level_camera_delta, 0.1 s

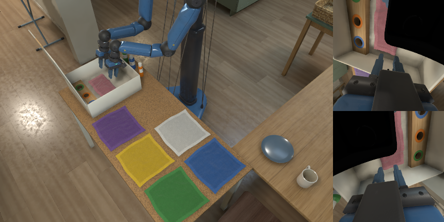R -459 1252 1316, -21 96 -18, -74 -28 -61, 30. L -381 1251 1219, -22 96 -17, 74 28 61, 30. Base. Camera 1408, -2 81 59, 100 2 0

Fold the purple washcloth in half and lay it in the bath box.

R500479487503500496500 L501479488503500495500 B500500500
